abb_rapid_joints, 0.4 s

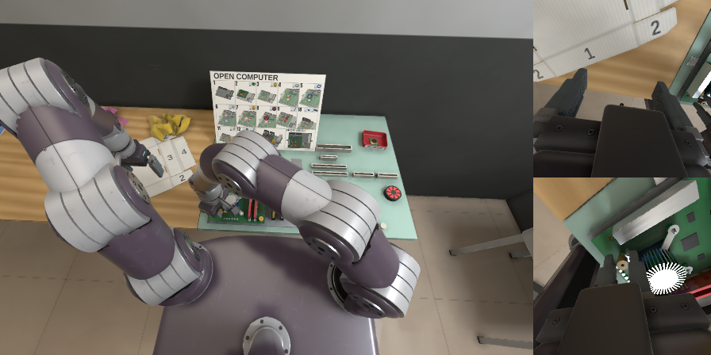R joints -59 45 31 75 0 29 -10, 286 184 45, 0 0 -100, 93 -37 0, 21. L joints 37 23 30 94 0 32 -37, 369 426 152, 1 0 -100, 0 -100 0, 94. Torso joints 805. Base. Camera 7 7 807, 48 2 -88, 5 -100 0
T_ROB_R: MoveAbsJ [-58.7,44.7,31.4,75.1,0.2,29.0,-9.8], vmax, fine, tool0;
T_ROB_R: g_MoveTo 20.8;
T_ROB_L: MoveAbsJ [37.4,23.2,29.8,94.3,0.1,32.2,-37.4], vmax, fine, tool0;
T_ROB_L: g_MoveTo 94.0;
Set_torso [804.9];
Set_base [0.0,0.0,0.0];

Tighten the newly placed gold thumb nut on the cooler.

T_ROB_R: MoveAbsJ [-58.7,44.7,31.6,75.2,-0.2,28.8,-61.7], vmax, fine, tool0;
Set_base [0.2,0.0,0.0];
